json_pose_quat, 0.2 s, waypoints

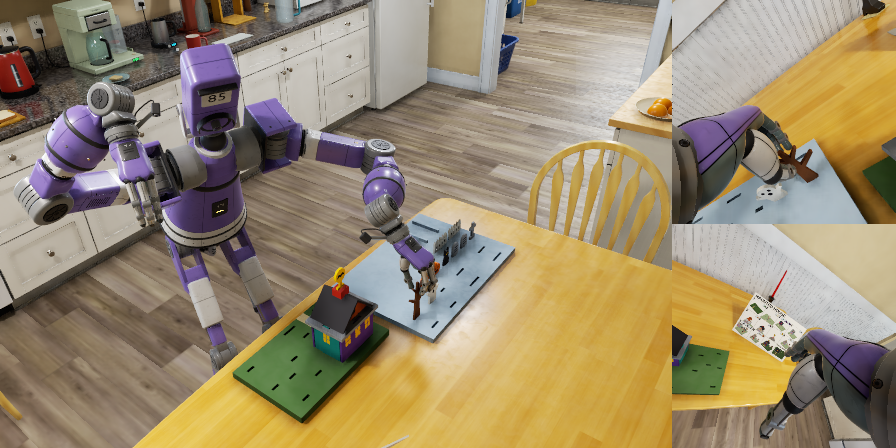R 419 -275 497, 0 0 -100, 99 -15 0, 96, tips 15 -12 123, 21 106 124, 4 106 125, -13 107 122. L 618 285 121, 8 3 -100, -95 -29 -9, 22, tips 15 -28 125, 24 -65 126, 6 -65 126, -10 -40 66. Base. Camera 1500 -505 1111, -71 44 -55, 56 83 -5
{"right": {"position": [0.419, -0.275, 0.497], "rotation": [0.001, -0.759, -0.651, 0.000], "gripper": 0.096, "thumb": [0.015, -0.012, 0.123], "index": [0.021, 0.106, 0.124], "middle": [0.004, 0.106, 0.125], "ring": [-0.013, 0.107, 0.122]}, "left": {"position": [0.618, 0.285, 0.121], "rotation": [0.036, -0.804, 0.593, -0.026], "gripper": 0.022, "thumb": [0.015, -0.028, 0.125], "index": [0.024, -0.065, 0.126], "middle": [0.006, -0.065, 0.126], "ring": [-0.010, -0.040, 0.066]}, "base": [0.000, 0.000, 0.000]}

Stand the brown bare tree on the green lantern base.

{"left": {"position": [0.618, 0.285, 0.122], "gripper": 0.014, "thumb": [0.015, -0.035, 0.125], "index": [0.024, -0.060, 0.126], "middle": [0.006, -0.059, 0.126]}}
